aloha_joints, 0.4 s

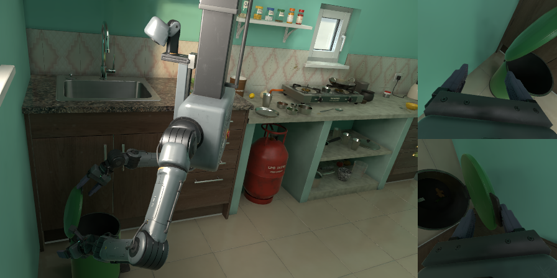R joints 6 4 -33 100 -10 -60 103, 516 28 584, 57 35 -74, 63 40 67, 57. L joints -5 50 -43 95 6 -9 -134, 450 261 463, 75 -34 -57, -38 -92 6, 83. Torso joints 182. Base. Camera -170 1155 1481, 11 -90 -41, -97 -18 13
[-0.093, 0.865, -0.749, 1.666, 0.102, -0.160, -2.346, 0.89, 0.112, 0.070, -0.570, 1.738, -0.170, -1.052, 1.799, 0.61, 0.182, 0.000, 0.000, 0.000]

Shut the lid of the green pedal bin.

[-0.093, 0.865, -0.749, 1.666, 0.102, -0.161, -2.346, 0.89, -0.128, 0.277, -0.604, 1.863, -0.046, -0.707, 1.767, 0.53, 0.182, 0.000, 0.000, 0.000]
